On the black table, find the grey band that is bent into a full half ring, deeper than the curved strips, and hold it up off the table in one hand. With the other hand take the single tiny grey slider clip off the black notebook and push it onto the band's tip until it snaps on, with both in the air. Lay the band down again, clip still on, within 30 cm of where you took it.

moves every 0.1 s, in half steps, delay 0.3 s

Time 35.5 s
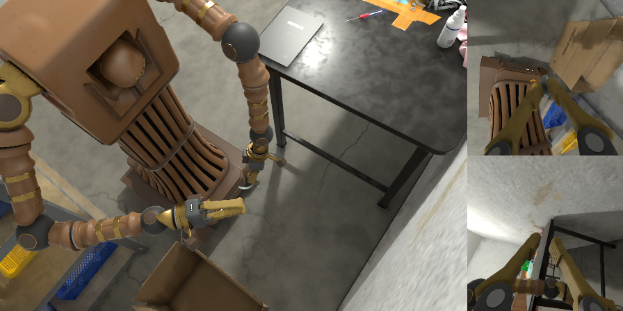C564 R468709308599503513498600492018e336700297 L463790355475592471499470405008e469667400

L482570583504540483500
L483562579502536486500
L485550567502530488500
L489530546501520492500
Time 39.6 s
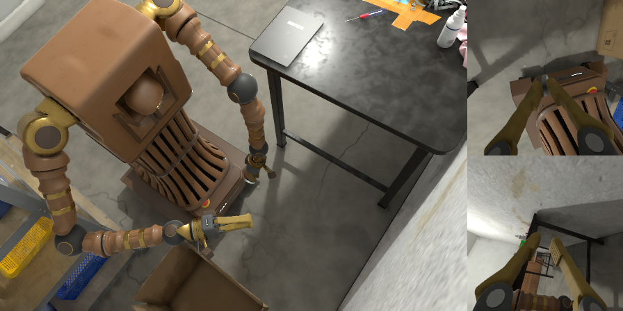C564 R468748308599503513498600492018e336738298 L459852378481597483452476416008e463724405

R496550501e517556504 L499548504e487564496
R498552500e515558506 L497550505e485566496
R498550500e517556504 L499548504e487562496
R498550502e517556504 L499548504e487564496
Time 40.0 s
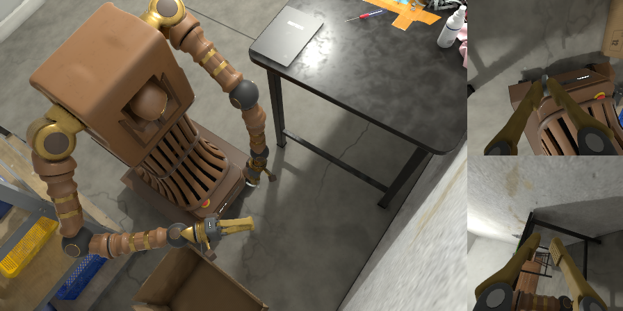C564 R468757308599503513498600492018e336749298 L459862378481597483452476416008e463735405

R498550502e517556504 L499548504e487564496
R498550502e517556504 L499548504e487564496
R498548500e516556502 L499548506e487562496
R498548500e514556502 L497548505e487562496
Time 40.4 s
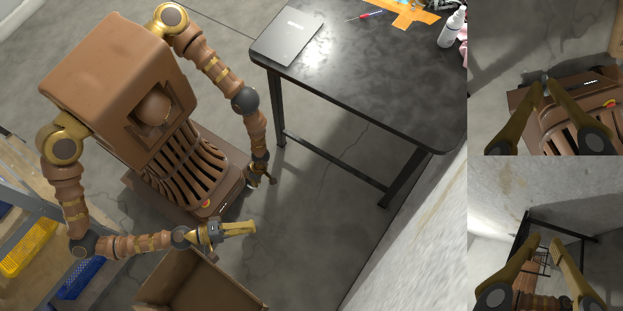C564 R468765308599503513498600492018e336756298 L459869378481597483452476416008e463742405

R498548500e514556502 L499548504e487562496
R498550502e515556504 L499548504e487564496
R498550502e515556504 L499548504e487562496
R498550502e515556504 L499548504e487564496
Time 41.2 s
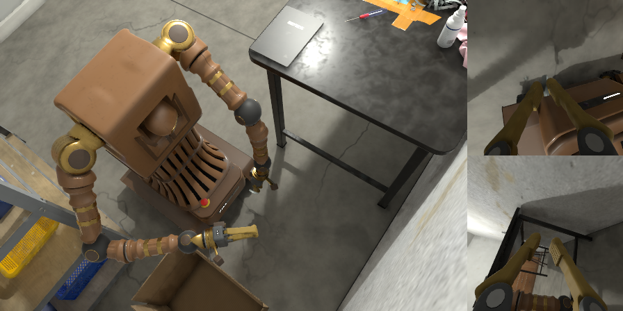C564 R467783308599503513498600492018e336773298 L459887378481597483452476416008e462759405

R498512502e514520500 Le491526495
hold
hold
hold
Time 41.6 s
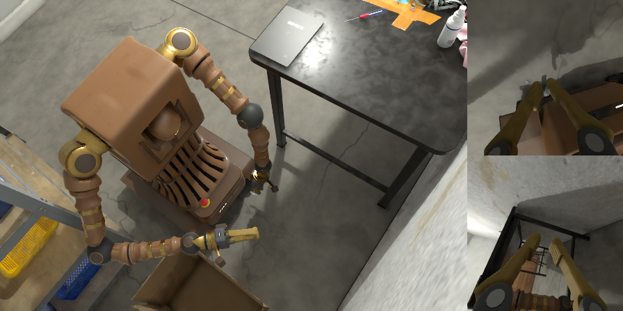C564 R467789308599503513498600492018e336780297 L459893378481597483452476416008e464766405

L499502504
L500514514500498500500
L502528526500496502500
L503538538
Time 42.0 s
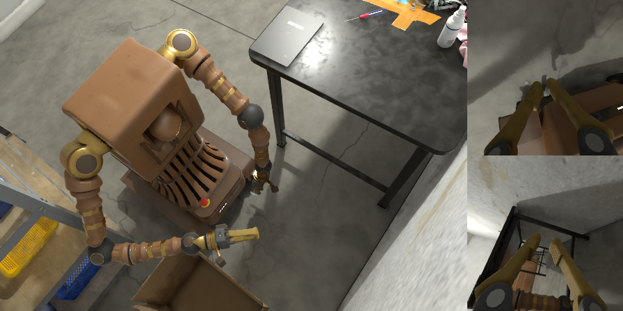C564 R467790308599503513498600492018e337781297 L459894378481597483452476416008e464766405

L506544542502496502500
L506542542502496502500
L503538536502496502500
L502528526
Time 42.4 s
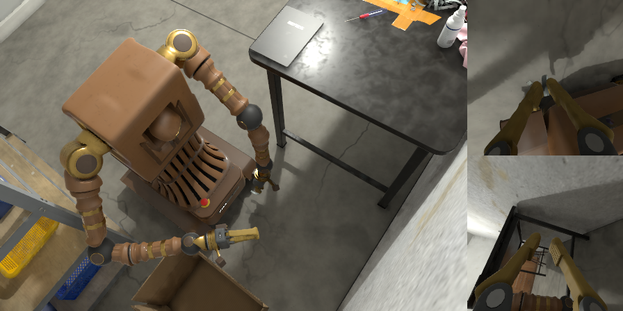C564 R467790308599503513498600492018e336781297 L459899382480597483454476415008e462771407

L499520518500498500500
L498512512
L495510511
hold
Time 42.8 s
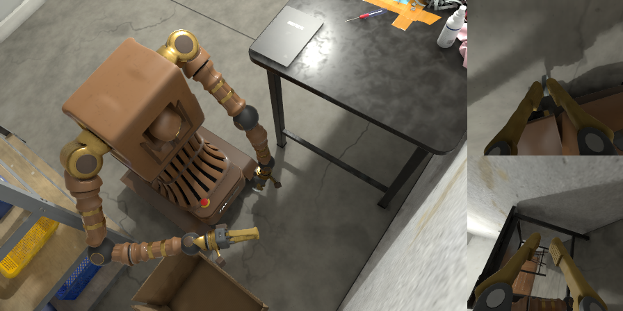C564 R467790308599503513498600492018e337781297 L460906387479596484456476414008e458779412

L497500507
hold
hold
hold
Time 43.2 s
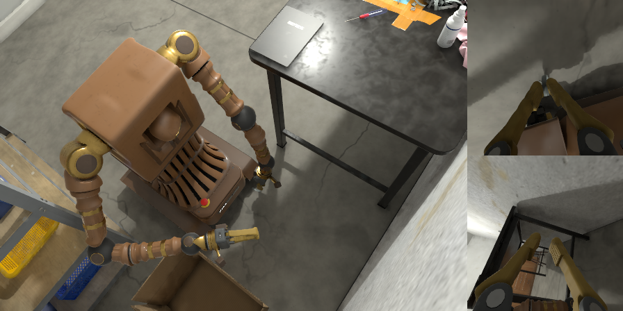C564 R467790308599503513498600492018e337781297 L460909388479596484456476413008e456782413

hold
L501494510
L506494513
L509494517502500498500
L509494519
L509494521502500498500
L511494521502500498500
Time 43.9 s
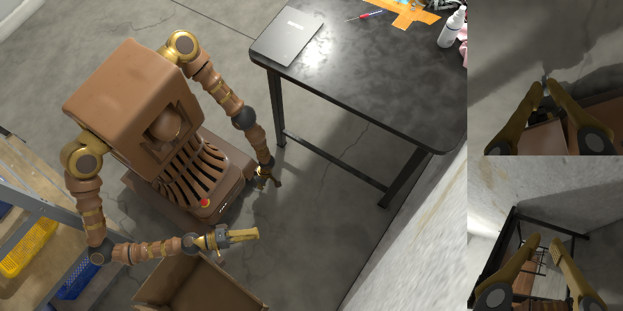C564 R467790308599503513498600492018e337781297 L461909389479596484456476413008e456782414

L511494523502500498500
L511494523504500497500
L514494524
L514494526504500497500
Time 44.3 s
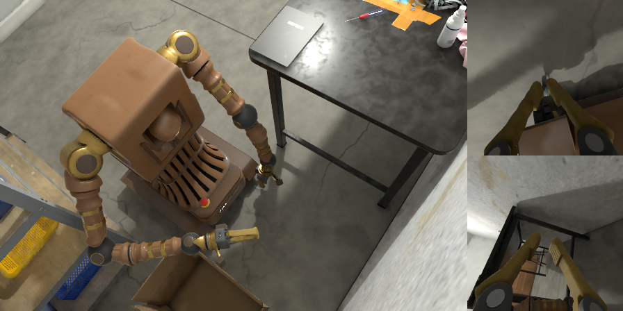C564 R467790308599503513498600492018e337781297 L463909391480597485456478413008e457782415

L514494524
L511494523
hold
hold
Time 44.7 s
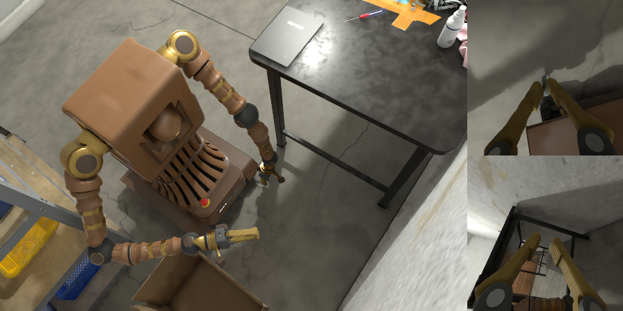C564 R467790308599503513498600492018e337781297 L465909395481597487455480413008e458781416

hold
hold
L502494512502498498500
L505494518504498497500
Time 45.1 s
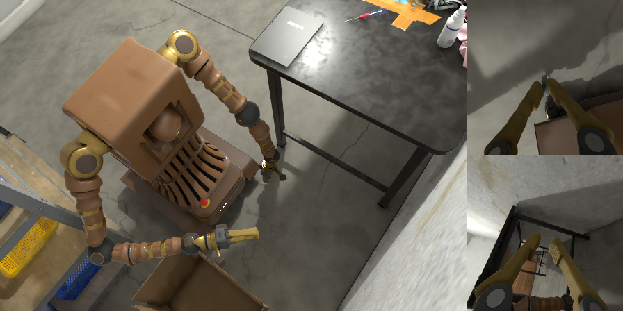C564 R467790308599503513498600492018e337781297 L467909397481597488455480413008e459781417

L509494523503498495500
L512494527505498495500
L514494530
L515494534505498495500
L515494536505498495500
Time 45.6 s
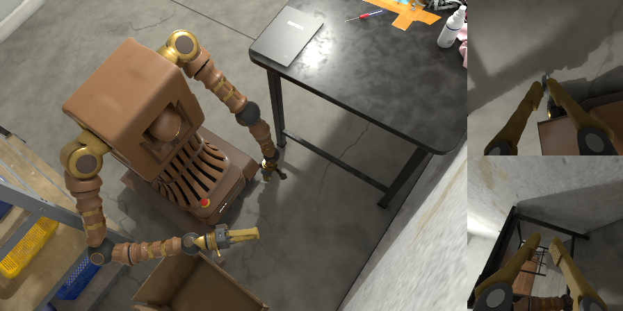C564 R467790308599503513498600492018e337781297 L468909399483598489456482412008e460781417

L513494536507498495500
L514494538507498495500
L512494541505498493500
L512494541505498491500
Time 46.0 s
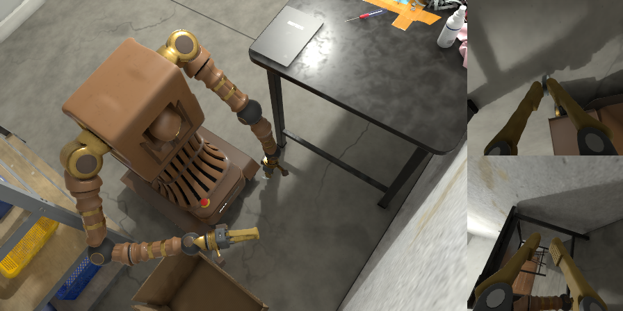C564 R467790308599503513498600492018e337781297 L471908404485599492456486411008e462780418

L512494541505498491500
L512494541505496493500
L512494543503496493500
L512494539
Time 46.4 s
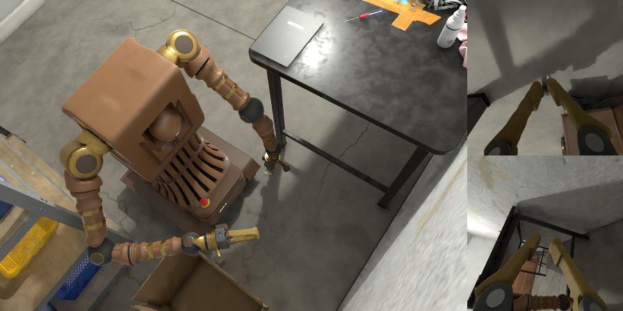C564 R467790308599503513498600492018e337781297 L473908410489599495457491410008e464779419

L511494537501498496500
L509496535501498496500
L509496533501498494500
L506496529
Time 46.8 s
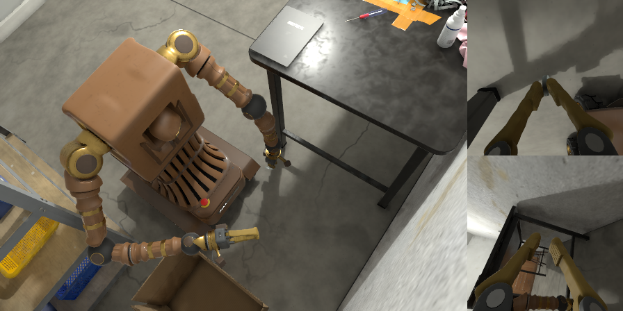C564 R467790308599503513498600492018e337781297 L476908416493600497458494409008e466778422

L506496525
hold
hold
hold
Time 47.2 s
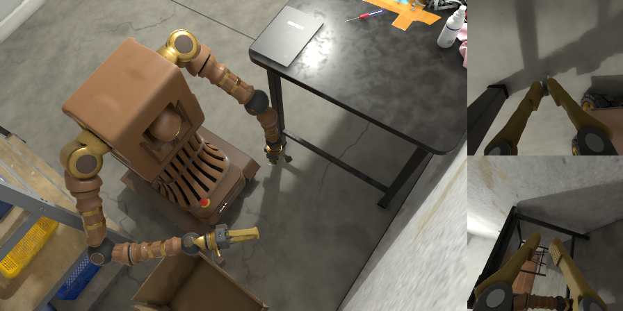C564 R467790308599503513498600492018e337781297 L478908421495600498459496409008e469778426

hold
R498502502 L496492503
R499508504500498502500 L496490499
R499510506 L495486495
R499510506 L494482489
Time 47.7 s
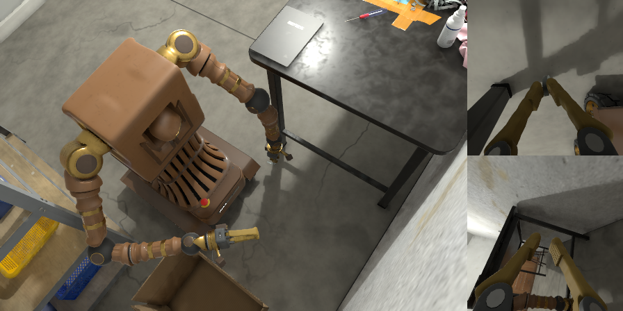C564 R467790308599503513498600492018e337781297 L479908423496600498459496409008e469778428

R499508508500498502500 L493476477
R499510506 L491470465
R499510508499498504500 L491462451
R497512508 L489456441
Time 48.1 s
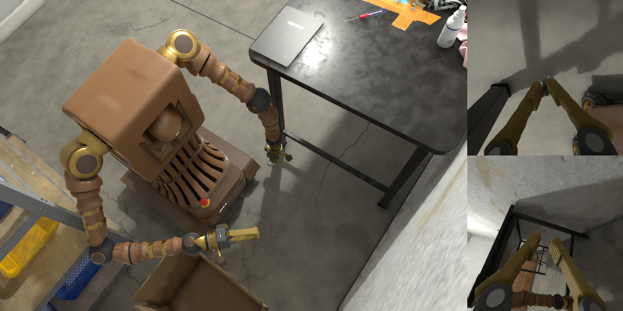C564 R467792309599504514497600492018e337781297 L478906421496600498459496409008e470776427

R497514508499498504500 L489452437500494500500
R497518508 L485450440501488504500
R499518510501498504500 L482450446499478508500
R499518510501498504500 L479450453497468510500
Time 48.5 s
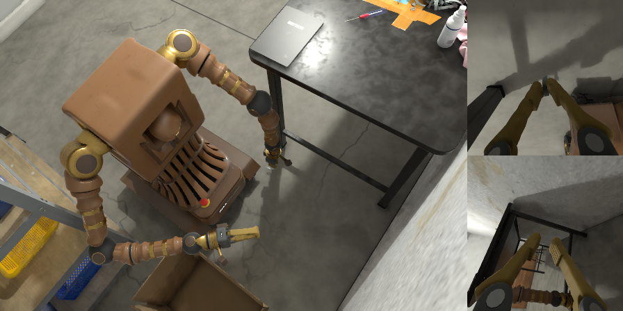C564 R468794310599506515496600492018e337781297 L477901411496600497459496409008e471771420

R497518510499498504500 L478448457496460513500
R497520510499498504500 L476448457496456515500
R497522510499496504500 L477446455496456517500
R498522512501496504500 L479446453496456517500
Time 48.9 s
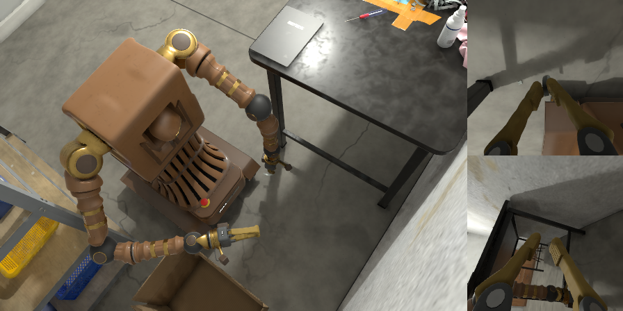C564 R468798311598508516494599492018e338782298 L475892401492600496472494404008e471763411

R498520512501496504500 L483446450496456517500e491468469
R498520512501498506500 L485446450496456517500e492468473
R500520512499498506500 L487446449494454517500e492468475
R499520510 L488444445494454515500
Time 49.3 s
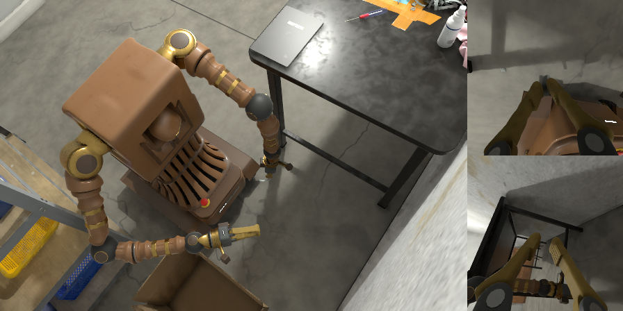C564 R467802313598510518491599491018e338782298 L471884393485598491499491400008e472755407

R497522510499498504500 L490444445494456515500
R498522512501496504500 L492444443496456515500
R497522510501496504500 L494444444496456517500
R497520510501498504500 L496444444496454517500
